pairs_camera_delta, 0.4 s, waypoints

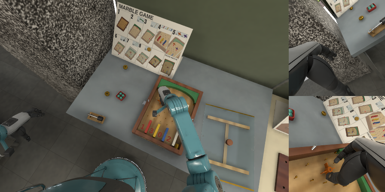R 90 18 806, -1 36 93, -17 -92 36, 19, tips 15 23 124, 15 69 125, 6 44 66. L -485 134 678, -1 40 92, -23 89 -39, 96, tips 15 12 123, 21 -106 124, 4 -106 125. Base. Camera 808, 1 -40 -92

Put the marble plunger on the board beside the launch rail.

R: position x=-41 y=-8 z=-47 rotation rx=-2.1 ry=-10.2 rz=-25.8 grip=+2 thumb thumb_x=+0 thumb_y=-1 thumb_z=+0 index index_x=+0 index_y=+3 index_z=+0 middle middle_x=+0 middle_y=+0 middle_z=+5 | L: position x=+0 y=+0 z=+0 | base forward=+0 left=+0 turn_left=+0.0
